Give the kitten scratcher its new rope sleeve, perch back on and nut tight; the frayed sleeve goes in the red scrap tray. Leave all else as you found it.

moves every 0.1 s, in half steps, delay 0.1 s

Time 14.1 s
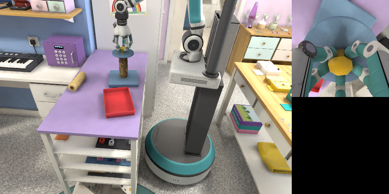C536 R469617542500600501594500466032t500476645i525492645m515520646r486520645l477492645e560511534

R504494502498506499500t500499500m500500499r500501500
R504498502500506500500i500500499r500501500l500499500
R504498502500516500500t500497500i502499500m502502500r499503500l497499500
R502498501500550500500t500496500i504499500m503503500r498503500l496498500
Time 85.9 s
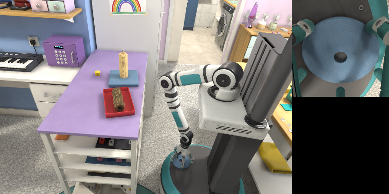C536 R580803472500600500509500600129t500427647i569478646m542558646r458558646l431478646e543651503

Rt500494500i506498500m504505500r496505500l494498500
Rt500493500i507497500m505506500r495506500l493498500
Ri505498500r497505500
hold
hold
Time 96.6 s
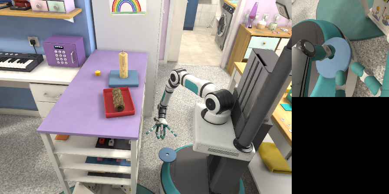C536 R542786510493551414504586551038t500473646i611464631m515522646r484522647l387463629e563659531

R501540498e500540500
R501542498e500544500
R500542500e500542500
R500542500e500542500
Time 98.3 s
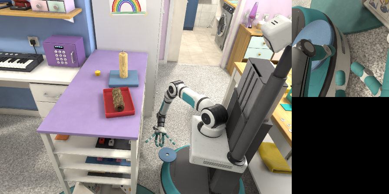C536 R543809508494550414503587550038t500473646i611464631m515522646r484522647l387463629e563683531

R512502457487492500500
R511502463491494500500
R508500473496496500500
R507498477
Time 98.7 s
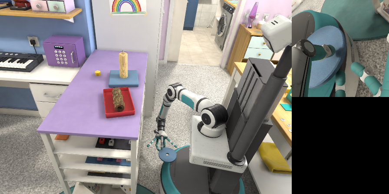C536 R545810499499542409500591542038t500473646i611464631m515522646r484522647l387463629e561687529

R506498478
R505500480
R505500480
R503498488
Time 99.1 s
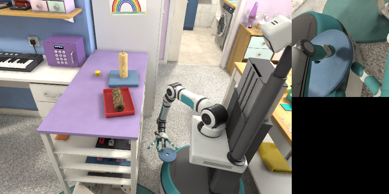C536 R546810494500541409500591541038t500473646i611464631m515522646r484522647l387463629e560686529

hold
hold
Rt500501500m500499500r501499500
Rt500504500m498496500r503496500
hold
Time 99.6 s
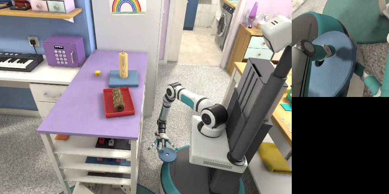C536 R547810493500541409500591541035t500474646i611464631m515521646r485521647l387463629e559686529

Rt500504500m498497500r503496500
Rt500504500m497497500r503496500
Rt500504500m497497500r503496500
Rt500504500m497496500r503496500
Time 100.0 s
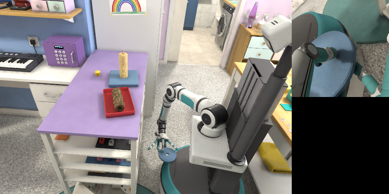C536 R547810493500541409500591541026t500479646i611464631m513518646r488516647l387463629e559686529

Rt500504500m498496500r503495500
Rt500504500m498496500r503495500
Rt500504500m497496500r503495499
Rt500499500m497496500r504495499
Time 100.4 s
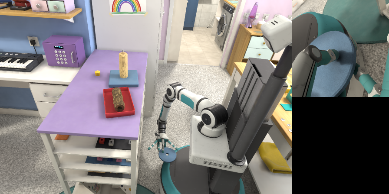C536 R547810493500541409500591541016t500483647i611464631m510513647r491512647l387463629e559686529

Rt500499500m497496500r501499499
Rm497496500
Rm496495499
Rt500505497m497496497r504495497
Rt500514492i499501501m493491492r508488492l503501502
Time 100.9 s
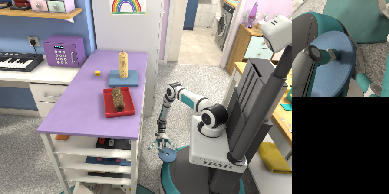C536 R547810493500541409500591541012t500482647i611464631m507509647r492510647l387463629e559686529

Rt500522487i496502504m490485487r512483488l506502505
Rt500522486i493502506m489484487r512483487l506502505
Ri493502505m489484487l506502505
Rt500520487i494502504l506502505
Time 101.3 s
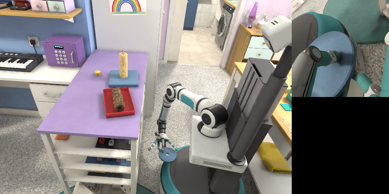C536 R547810493500541409500591541008t500485645i606466635m506509646r494509646l393465634e559686529

Ri496501503l506502505
Ri494502504l506502504
Ri494502504l506502504
Ri497501502
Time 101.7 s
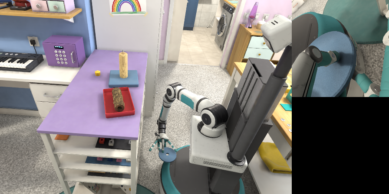C536 R547810493500541409500591541008t500485645i599468640m506509646r494509646l400467640e559686529

Ri498501501r512483487l505502503
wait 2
Ri497501501m490483487l503501501
hold
R499498502i496501502l503501501
Ri496501502l503501501
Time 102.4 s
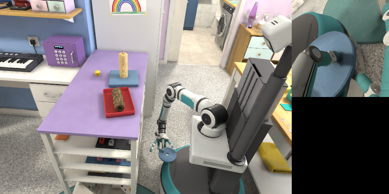C536 R547810493500541409500591541008t500485645i593470643m506509646r494509646l408470644e559686529

hold
hold
R500488500t500519488r511482486
R500476500
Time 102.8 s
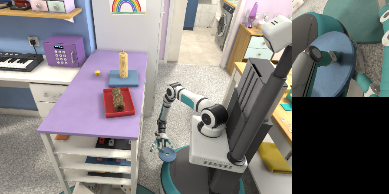C536 R546810493500541409500591541008t500485645i590471645m506509646r494509646l411471645e559686529

R500470500
R503470499
R506468496
R510466494t500521486m489487489r509484488
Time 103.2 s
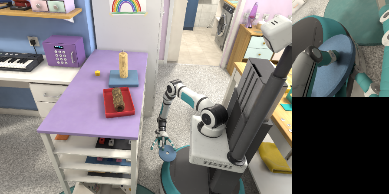C536 R547803493500541409500591541006t500484646i590471645m507506645r495507645l411471645e559680529

R513464491
R516462490
R517462492
R515468492m489489490r508485489
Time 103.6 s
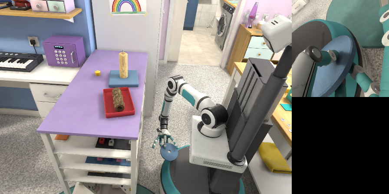C536 R550796491500542409500591542006t500484646i590471645m507506644r495507644l411471645e560671530

R510480494
hold
R500498500498500499500
hold
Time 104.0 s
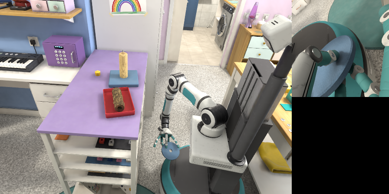C536 R551792490500541409500591541006t500484646i590471645m507506644r495507644l411471645e561667530

Rt501522485m489489491
hold
R501494498
R501486498e500488500
R500478500e500480500
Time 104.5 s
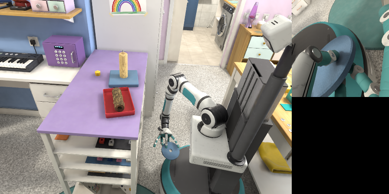C536 R551792490500541409500591541006t500484646i590471645m507506645r495507645l411471645e561667530

R502472501e502474501
R502466501t501523485r507485490e502466501
R500458500e500458500
R500452500e500452500
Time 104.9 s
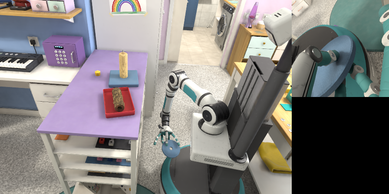C536 R551785490500541409500591541006t500484646i590471645m507506645r495507645l411471645e561661530

R501446498e501446498
R501456498e500458500
R500460500e500462500
R500458500e500460500
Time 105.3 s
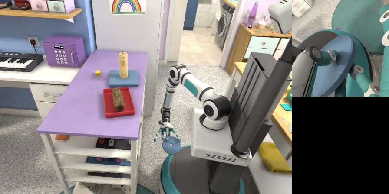C536 R551775490500541409500591541006t500484646i590471645m506506645r495507645l411471645e561650530

R500458500t501523485m490490491r507484489e500458500
R501458498t501523484e500458500
R503456499t501523484e500458500
R503454499t501523484e502456501
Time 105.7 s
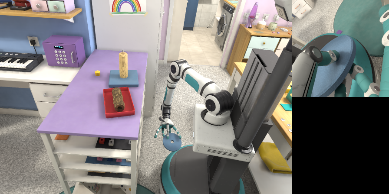C536 R551765490500541409500591541006t500484646i590471645m506506645r495507645l411471645e561641530

R500454500t501523484e500456500
R500454500t501523484e500456500
R501458498t501523484e500458500
R501456498t501523484e500458500
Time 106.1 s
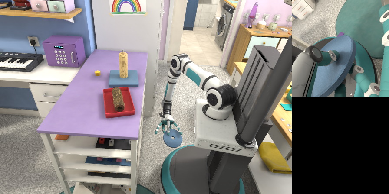C536 R551756490500541409500591541006t500484646i590471645m506506645r495507645l411471645e561632530

R500458500t501523484e500458500
R500456500t501523484m490490492e500458500
R503454499t501523484e500456500
R503454499t501523484r506484489e500456500
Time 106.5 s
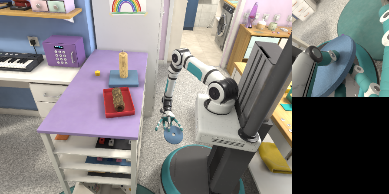C536 R551746490500541409500591541006t500484646i590471645m506506645r495507645l411471645e561622530

R501456498t502523484e500456500
R500454500t502523484e500454500
R500454500t502523484r507483489e500456500
R501454498t502523484e500456500
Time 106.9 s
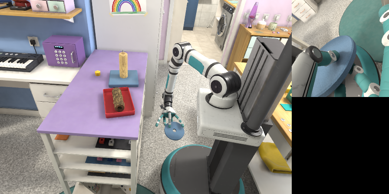C536 R551736490500541409500591541006t500485646i590471645m506507645r494507645l411471645e561612530

R501456498t502523484e500456500
R502454501t502523484e500456500
R503454499t502523484e502456501
R501454498t502523484e500456500
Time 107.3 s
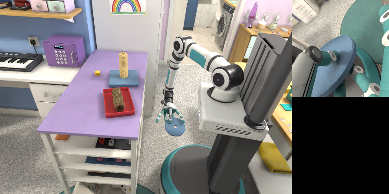C536 R551727491500541409500591541006t500485646i590471645m506507645r494507645l411471645e561603530

R501456498t502523484e500458500
R500460500t502523484m492489492e500462500
R500468500t502523484e500468500
R501474498t502523484e499476502
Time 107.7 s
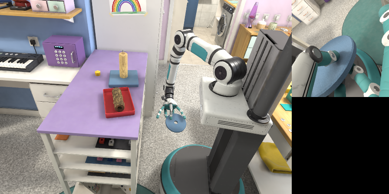C536 R551718491500541409500591541006t500485646i590471645m506507645r494507645l411471645e561593530

R503482499t502523484m491490492
R503490499t502523484
Rt502523484
Rt502523484m492490492
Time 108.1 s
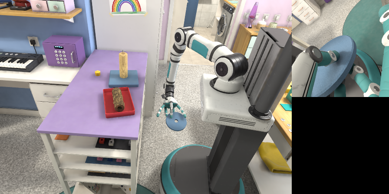C536 R551715490500541409500591541006t500485646i590471645m506507645r494507645l411471645e561590530

Rt502523484
Rt502523484
Rt502523484
R496478505500506500500t502523484
R490452513502516501500t502523484
R486424520503526499500t502523484
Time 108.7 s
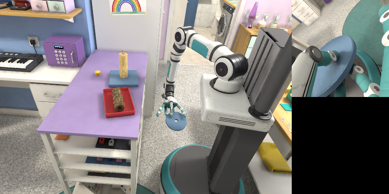C536 R551713491498541409501591541006t500485646i590471645m506507645r494507645l411471645e562588530

R482406525503534499500t502523484
R478398527503538499500t502523484
R478396527503540499500t502523484r507483488
R478396527503542499500t502523484
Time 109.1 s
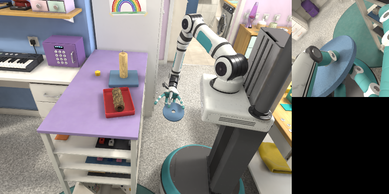C536 R546695496477544413512590542006t500485646i590471645m506507645r494507645l411471645e570568529

R480398528500544500500t502523484
R478398527501546503500t502523484
R478398527501546503500t502523484m492490493
R476398526503544504500t502523484
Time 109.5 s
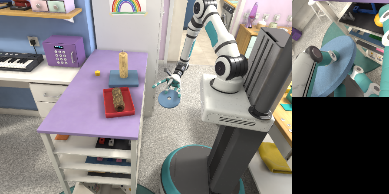C536 R540672503449545427526589538006t500485646i590471645m506507645r494507645l411471645e581546521

R476400528502544505500t502523484
R476400528503542508500t502523483
R475400530505542509500t502523483
R469404532502540510500t502523483
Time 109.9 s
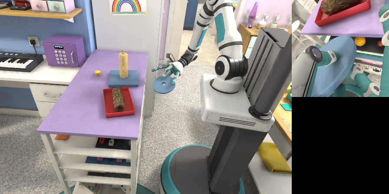C536 R534650510426545449534589530006t500485646i590471645m506507645r494507645l411471645e590528504

R467406533500540513500t502523484
R462410538501538516500t502522484m493489492r508482488
R458416542500534518500t502522485
R452426546499526517500t502522485
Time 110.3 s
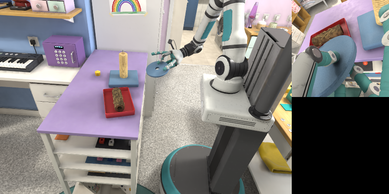C536 R525627520410537478533592520006t500485645i590471645m506507646r494507645l411471645e595516483

R447434550499520515500t502522484
R443446555499516517500t502522484
R437456559497514516500t502522484
R433464561495514515500t502522484
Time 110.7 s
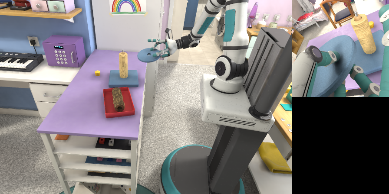C536 R514614531404527491526595515006t500485645i590471645m506507645r494507645l411471645e594515480

R430470560492514516500t502522484
R430482551491510515500t502522484
R432494541491508514500t502522484
R437504530491506509500t502522484
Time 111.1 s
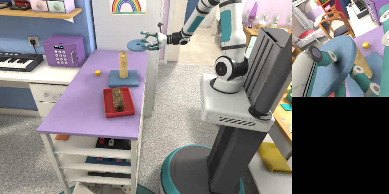C536 R498607543401516498516598508006t500485645i590471645m506507645r494507645l411471645e588519487

R444512520490504506500t502522484
R448518513490502506500t502522484
R447522508491500505500t502522484
R452522504494500504500t502522484
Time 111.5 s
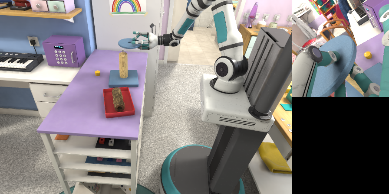C536 R485609549400510500510600500006t500485645i590471645m506507645r494507645l411471645e580524494

R460520501494500504500t502522484
R475512501t502522484
R492504498t502522484
Rt502522484
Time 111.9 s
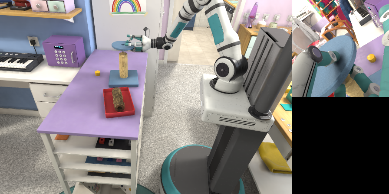C536 R476614550400508499508600496006t500485645i590471645m506507645r494507645l411471645e574529498

Rt502522484
Rt502522485r508482487
Rt502522485
Rt502522484
Rt502522484
Rt502522484
R503496499t502522485
Rt502522485
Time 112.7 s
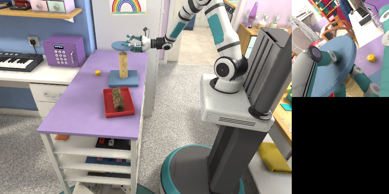C536 R476614550400508499508600496006t500485645i590471645m506507645r494507645l411471645e574529498

Rt502522485
R503502499t502522484
R502516501t502522484
R502526501t502522485
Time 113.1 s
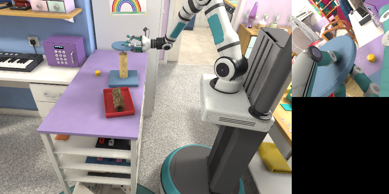C536 R476615550400508499508600496006t500485645i590471645m506507645r494507645l411471645e574529498

R502528501t502522485
R503526499t502522485
R503522499t502522484
R503518499t502522484
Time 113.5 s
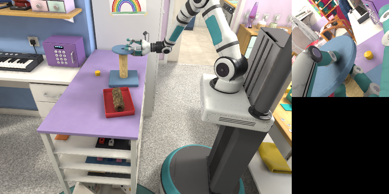C536 R476621550400508499508600496006t500485645i590471645m506507645r494507645l411471645e571533502

R503514499t502522484
R503512499t502522485
R501512498t502522485
R501510498t502522485
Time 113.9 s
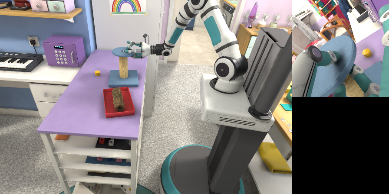C536 R476625550400508499508600496006t500485645i590471645m506507645r494507645l411471645e570535504

Rt502522484
Rt502522485
Rt502522485r509483488
Rt502522485
Rt501515491m496493496r506488493
R503500499t500504498m499498499r501497498
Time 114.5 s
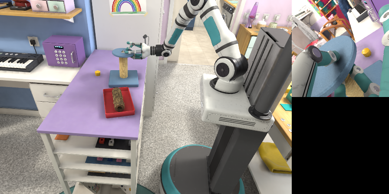C536 R476626550400508499508600496006t500485645i590471645m506507645r494507645l411471645e569536505

Rt500499500m500501500r499500500
R504498502m500501500r499501500
Rt500501499m500501500
Rt500500499m500501500r500501500
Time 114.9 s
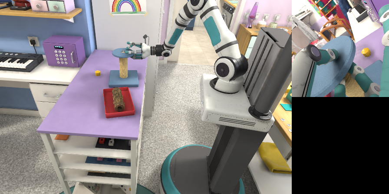C536 R476626551400508499508600496010t500482646i590471645m507508646r493508646l411471645e569536505

R504498500t500499499i502500499m501503500r499502500l498500499
Rt500499499
R504498500t500499499
hold
hold
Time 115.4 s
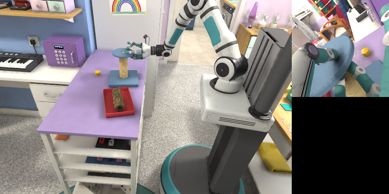C536 R477626551400508499508600496015t500480645i591471644m508511646r492510646l409471644e570536505

Ri501499499m501500500r499501500l499499499
Rt500500501i511496494m503504500r498504500l489496494
R504496502i515495490l485495491
R513496510t500501502i515495490r498504501
R525496518t500498501i511496491m503505501r497505501l490497492
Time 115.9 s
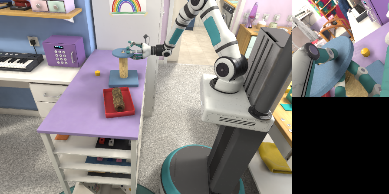C536 R477626552400508499508600496020t500480646i602467638m510514646r490513646l398467638e570536505

R536496522t500494501i508497494m504507501r495507501l492497494
R546496524t500492500m505507501r495508501l494498495
R554498526r496506500l496499497
R561492526i501500499r498503500l499500499
